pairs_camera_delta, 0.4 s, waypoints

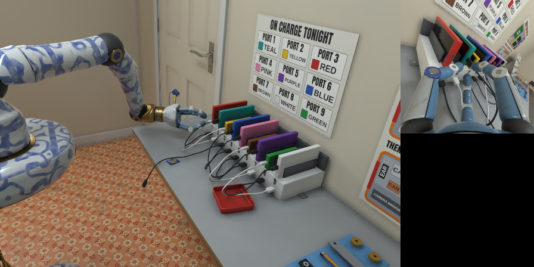R 9 -58 1131, 99 10 -12, -15 42 -89, 19, tips 0 -17 146, 15 9 147, -15 9 147. Base. Camera 1367, 4 -88 -47

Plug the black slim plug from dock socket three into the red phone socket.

position x=-19 y=-40 z=-20 rotation rx=+0.0 ry=+0.1 rz=-0.1 grip=+9 thumb thumb_x=+0 thumb_y=-5 thumb_z=+0 index index_x=+4 index_y=+2 index_z=+0 middle middle_x=-3 middle_y=+2 middle_z=+0
